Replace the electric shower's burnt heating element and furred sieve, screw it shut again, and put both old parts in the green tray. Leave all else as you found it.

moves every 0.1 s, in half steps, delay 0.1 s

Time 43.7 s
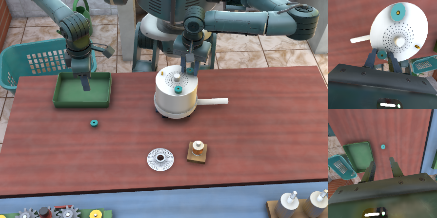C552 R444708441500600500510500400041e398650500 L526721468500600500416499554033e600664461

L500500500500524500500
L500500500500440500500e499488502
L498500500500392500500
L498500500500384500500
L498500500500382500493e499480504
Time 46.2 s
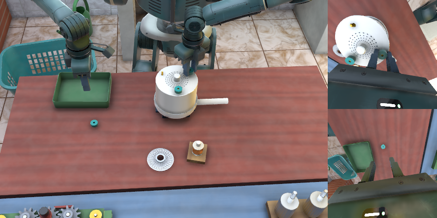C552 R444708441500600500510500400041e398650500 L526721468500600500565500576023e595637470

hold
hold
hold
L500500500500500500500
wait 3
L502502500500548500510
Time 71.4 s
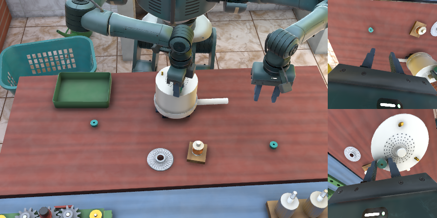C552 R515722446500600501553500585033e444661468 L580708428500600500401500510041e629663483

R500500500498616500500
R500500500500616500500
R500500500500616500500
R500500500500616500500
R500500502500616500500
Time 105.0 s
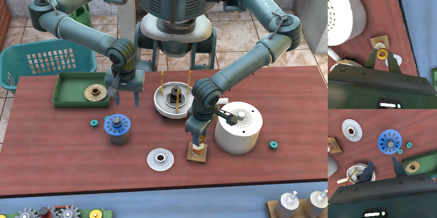C552 R479720437500600500400500510051e415669477 L533736409500600500447500415031e590668456

R584448554 L500500502500464500500
R590464559 L500508500500478500500
R594482562 L500518500500492500500
R594496562
R592508561 L500506500
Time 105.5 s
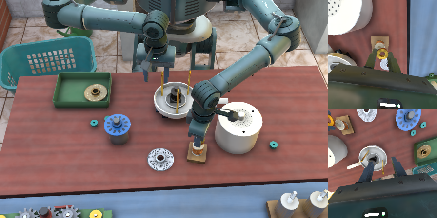C552 R502712452500600500400500509051e430664470 L533739410500600500463500407031e589669456

R575540550 L500500500
R553568535
R527572518
R508556506
R500530502
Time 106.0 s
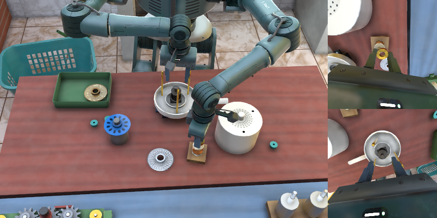C552 R515724460500600500400500510051e440668467 L533739410500600500463500407031e589669456

hold
R500502500
hold
hold
L499504502
L499508504
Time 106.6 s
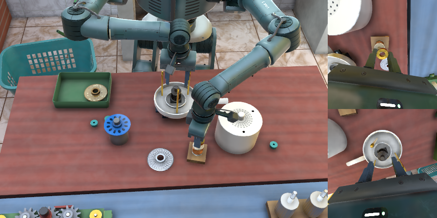C552 R514727460500600500400500510051e440670466 L533739410500600500463500407031e589669456

L499510506
L501508506
L501508506
L501508506
L499510506
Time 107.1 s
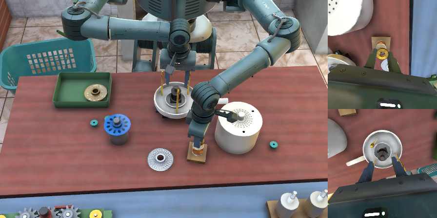C552 R514727460500600500400500510051e440670466 L533741411500600500463500407031e590670456

L499510506
L499510504
L500510500
L500510500
L500510500
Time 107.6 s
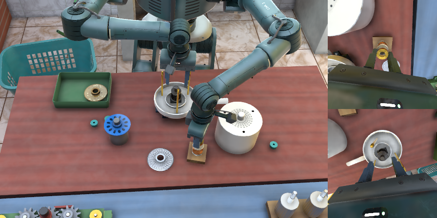C552 R514727460500600500400500510051e440670466 L533744412500600500463500407031e590672456

L500510500
L500510500
L500510500
L500510500
L500510500
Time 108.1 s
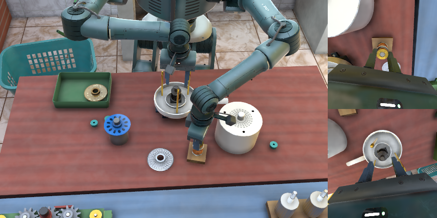C552 R514727460500600500400500510051e440670466 L533746412500600500463500407031e590673456

L500508500
L500506500
R500500498
R500500498
hold
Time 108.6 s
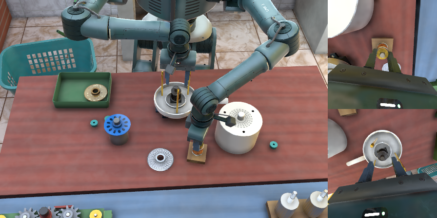C552 R514727460500600500400500509051e440670466 L533747412500600500463500407031e590673455

L500500500
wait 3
R500516500 L500500500500500500520
R500534500
R500546502
R500546502
R500538500
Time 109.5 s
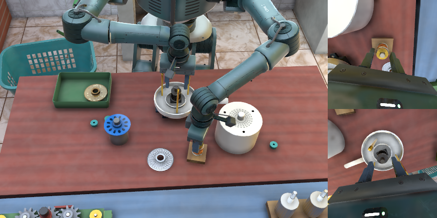C552 R514732460500600500400500510051e440673466 L533748412500600500463500407048e590673455

R500526500500500500480 L500502500
L500510500
R500504500 L500516500
L500512500
hold
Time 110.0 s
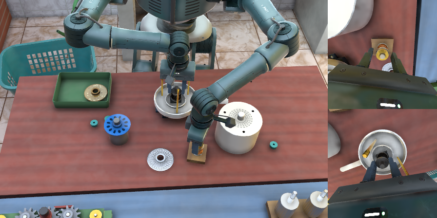C552 R514738460500600500400500509035e440676466 L533750412500600500463500407051e590674455

hold
R500500498500500500495 L500500500500500500480
hold
hold
R500500500
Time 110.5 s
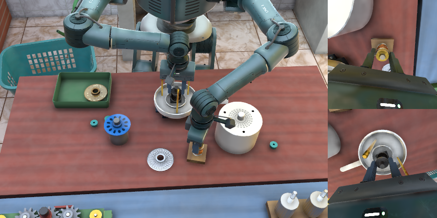C552 R514738460500600501400500509035e440676466 L533750412500600500463500407035e590674455

hold
hold
L500500500500500500495
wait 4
R500478500
R500452500
R500422500
R500404500
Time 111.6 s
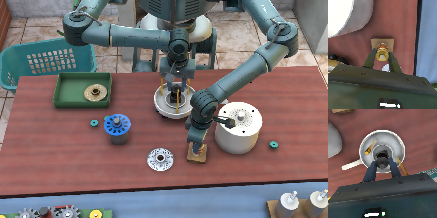C552 R514732460500600500400500509035e440672466 L533750412500600500463500407035e590674455

R501394498
R498394499 L500496500
R480402503 L500478500
R454414505 L498452500
R424446509 L496426507500506500500
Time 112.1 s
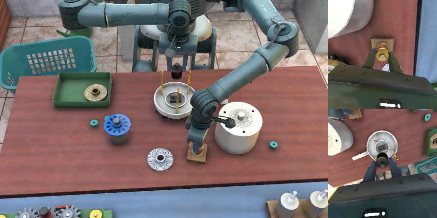C552 R512705460500600500400500509035e436660469 L533747412500600500463500407035e590672456

R404478510e413494532 L495412513500512500500
R394498512e402508539 L492416520500522500500
R392506513502502501500e404516545 L491426525500532500500
R396520514513502501500e410532545 L488436529500538500500
R399530515522500499500e419540548 L489436531502540500500
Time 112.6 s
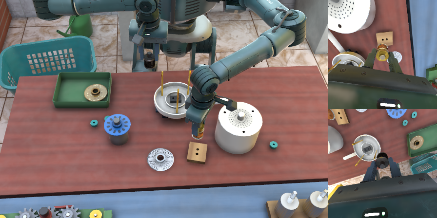C552 R489701463500600500400500510035e417661478 L531729416500600500449500414035e592664458

R402540519528500498500e425544550 L487436532502540500500
R404544520533500499500e436540550 L487436534500538500500
R406546518533500499500 L487436534500538500500
R406546518533500499500 L489438533500538500500
R406546518533500499500e456518551 L486446536502538500500
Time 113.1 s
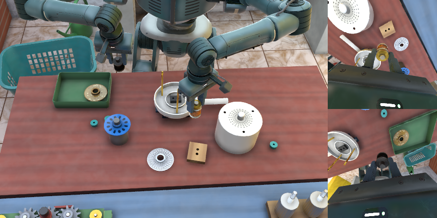C552 R461712468503596528401500510035e396674494 L528710425500600500420500440035e594656460

R406546518533500499500e464514547 L483454543502538500500
R404544518530500497500e468514546 L481464550500540500500
R404544518530500497500e478510536 L478476556500540500500
R406542518531500499500e484498528 L477488561500538500500
R405544516533498499500e490498519 L476494565502538500500e492490502
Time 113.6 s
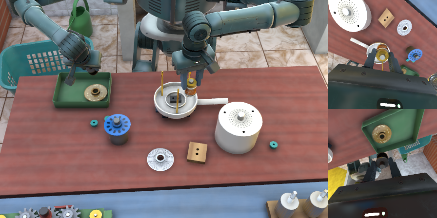C552 R436724473506584554401501510035e388676505 L523701438500600500404500472035e594652462

R409544515531498499500e496498507 L475498567502538500500e492488500
R417546515529500500500e499506502 L475502567500538500500
R445544509518500500500e503514493 L477510561500538500500
R474540504e503516493 L479518552500536500500
R494526499e503508493 L485548540502526500500
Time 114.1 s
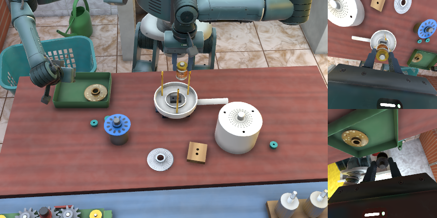C552 R417736477508569572401500510035e388678505 L517702455500600500400500506035e591651461

R500510500 L490580529502512500500
L494602518
L497606507
L500590502
L500572500
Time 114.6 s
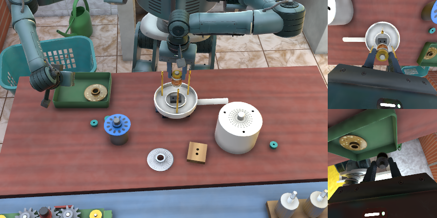C552 R417738477507570571400500510035e388678505 L515722460501600500401501514035e589659458

L500548500
L500530500
L500512500
hold
hold
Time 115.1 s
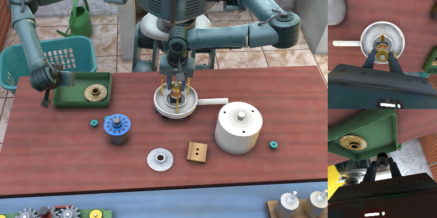C552 R417738477507570571400500510035e388678505 L515734460500600500401500514035e588666456

hold
L500502500500502502500
L500504502
L500506502
L500508500
L500510500
L500510500
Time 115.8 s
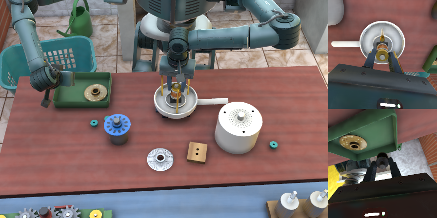C552 R417738477507570571400500510035e388678505 L515735460500600500401500515035e588667456

L500510500
L500510500e498496500
L500510500e498496500
L500508500e500500500
hold
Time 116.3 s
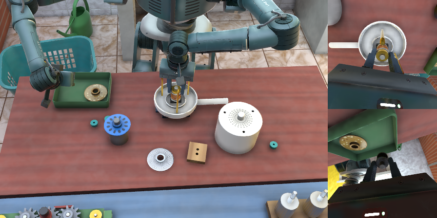C552 R417738477507570571400500510035e388678505 L515738460500600500401500515035e588667456

L500500500
hold
hold
hold
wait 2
R500522502 L500500500500500500515
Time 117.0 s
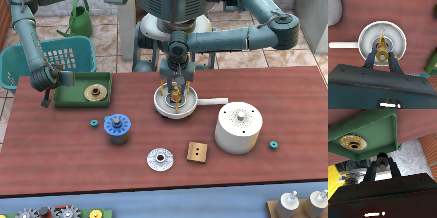C552 R417738477507570571400500510035e388679505 L515738460500600500401500515035e588667456

R499544506
R499560506
R500558502
R500546500
R500528498 L500496500
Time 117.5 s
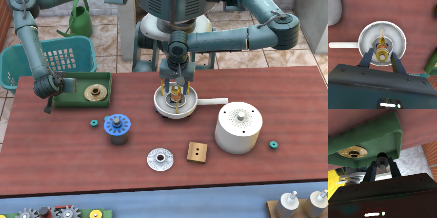C552 R417749478507569572400500510035e389683504 L515738460500600500401500515050e588667456

R500514500 L500478500
R500504500500500500516 L500456500
L502430500
L504412499500500498489
L516406490
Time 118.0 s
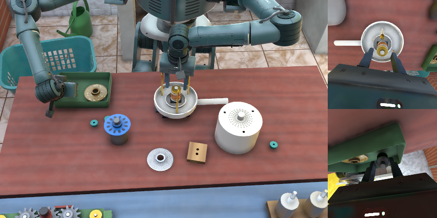C552 R417752478507570572400500510043e389684503 L515729460499600500401499515050e589663457

L532416480
L558444466500498500500e557480526
L578476455e570498529
L589494451500498500500e577512531
L591504448500496500500e571518533
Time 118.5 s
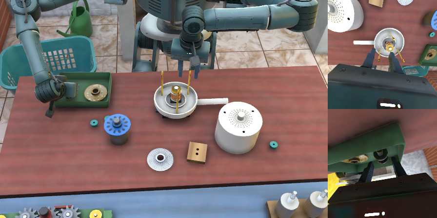C552 R417752478507570571400500510051e389684503 L526712454500600500401500514039e600656463

L589512449
L587520451500498498500
L585530452500498498500
L583536452
L581538452500498500500
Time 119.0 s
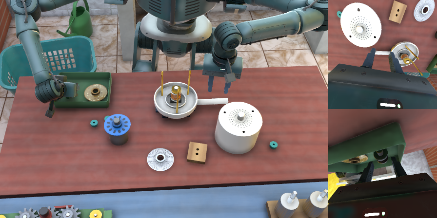C552 R417752478507570571400500510051e389684503 L551717439500600500401500512039e620665472

L576534458
L560528468500498498500
L540520476500498498500
L520510487
hold
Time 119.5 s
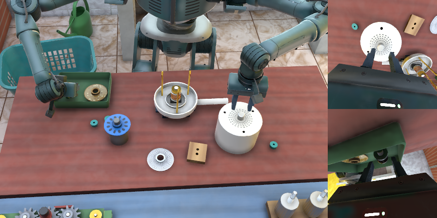C552 R417752478507570571400500510051e389684503 L567724430500600500401500510039e625669476

hold
hold
hold
R502476500 L499514504e500496502
R503452497498500500486 L497530507
R515430484494500499500 L499540506
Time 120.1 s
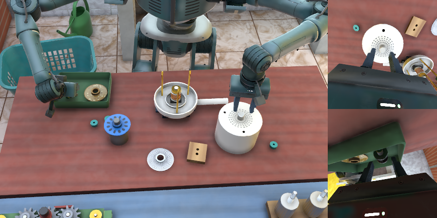C552 R417749478507570571400500510049e389682504 L567726431500600500401500511039e625669477

R530428470488500501500e503466495 L501542504
R552446449478500503500e512468481 L500534502
R569472433468500503500e521478466 L500522502500500500478
R578486422462500503500e526484461 L500512500
R580488420462500503500e531480458
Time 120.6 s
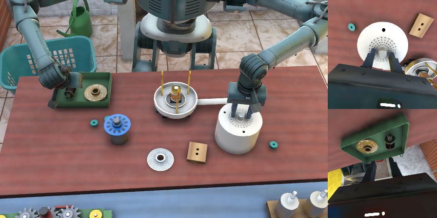C552 R427737468505580560400499510037e391677500 L567734432500600500401500510035e625671476

R582490419462500503500
R581492417462500503500
R581490417462500503500
R580488418462500503500 L500500500500500500494
R580488418462500503500
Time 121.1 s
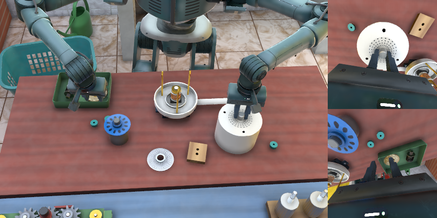C552 R447734446502596529400499510037e400673489 L567734431500600500401500510021e625672476

R577488423464500502500
R562490438469500501500e540482470
R541494458480500501500e528484481
R519498477490500500500e514496491
hold
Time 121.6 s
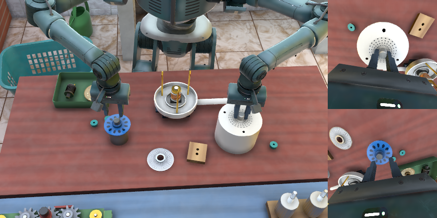C552 R465731428500600501400500510037e412669479 L567734431500600500401500510021e625672476

hold
hold
hold
R500522502 L500478500
R501542504 L502454500
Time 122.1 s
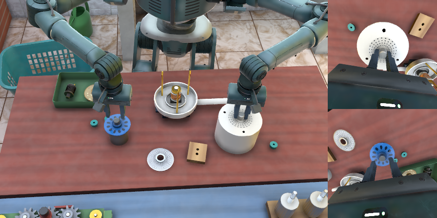C552 R465732428500600500400500510037e411670479 L567733432500600500401500510021e626671476

R501546504 L507424494
R500532502500500500478 L512406491
R500518500 L520396487
L525400486
L527400485e496462507
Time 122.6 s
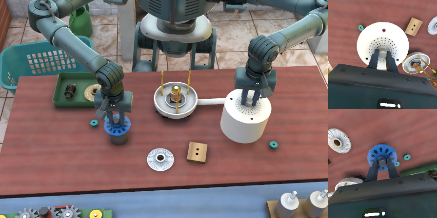C552 R465740428500600500400500510021e412673479 L570713430500600500401500511021e626666478

L527400483e493460506
L525402484
R500500500500500500494 L525410484
L520428489
L513452493
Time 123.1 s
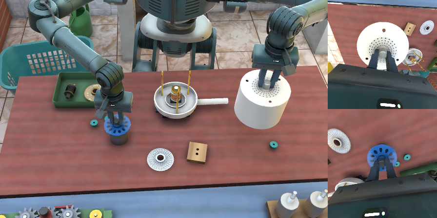C552 R465740428500600500400500510019e412673479 L577687425500600500401499511021e623656479

L507474496
L503490497
hold
hold
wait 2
R502476501
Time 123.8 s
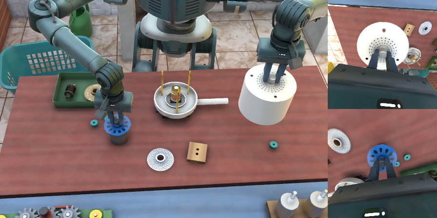C552 R465740428500600500400500510019e412673479 L578684425500600500401500511021e623655479

R505448503
R514420509
R524406517
R536400524
R546402530
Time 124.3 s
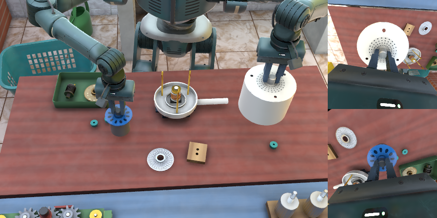C552 R468726430500600500400500510019e412667479 L578684425500600500401500511021e623655479

R549406534500500500500e526448498
R551406533e529446500
R551408533e531448501
R554412537
R563428543 L500498500500502500500
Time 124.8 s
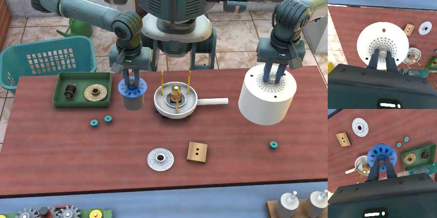C552 R482698439500600500400500510019e420652479 L578684425500600500401500511021e623655479

R578446552
R585472558
R590492561
R590510561e559480488
R583524557
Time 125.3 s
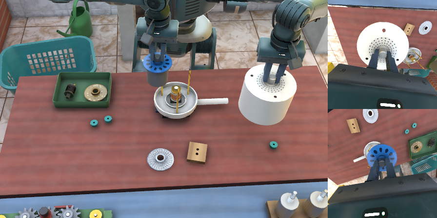C552 R503689453500600500400500510019e435644476 L578684425500600500401500512021e622655478

R561556541
R534588523
R512606509
R501606504 L498498500
R498592500e501538485
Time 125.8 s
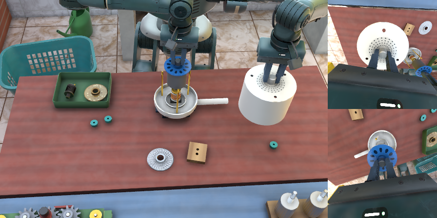C552 R514709460500600500400500510019e441652471 L578684425500600500401500512021e623655478

R498574500e502528489
R500550500
R500530500
R500512500
hold
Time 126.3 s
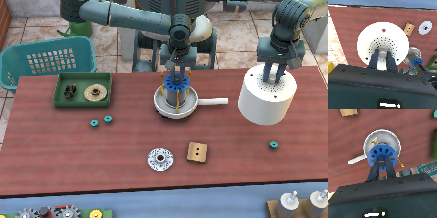C552 R514724460500600500400500510019e441657469 L578684425500600500401500512021e623655479

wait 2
R500500500
R500502498
R500504498
R500506500
R500508500
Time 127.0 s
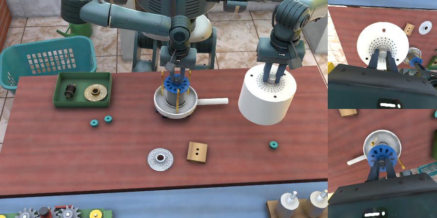C552 R514724460500600500400500510019e441658469 L578684425500600500401500512021e623655479

R500508500
R500508500
R500508502
R500510502
R500510500
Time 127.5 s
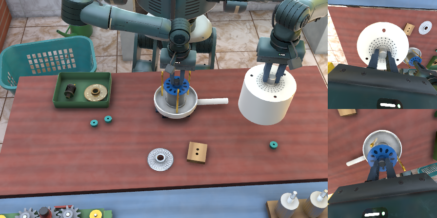C552 R514727460500600500400500510019e441659468 L578684425500600500401500512021e623655479

hold
R500504500
hold
hold
R500500500
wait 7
R500500500500500500515
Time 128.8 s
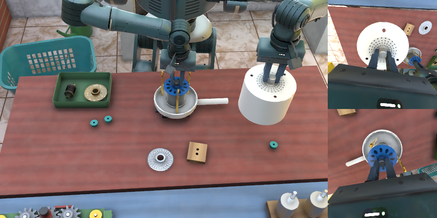C552 R514727460500600500400500510019e441659468 L578684425500600500401500512021e623655479

hold
hold
hold
R500494500
R500476500
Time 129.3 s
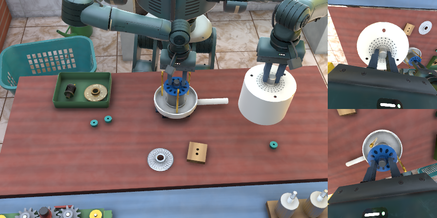C552 R514727460500600500400500510034e441659468 L578684425500600500401500512021e623655479

R499452496500500500515
R493430479
R487424454500496500500
R482446422500494500500
R477478401500492500500
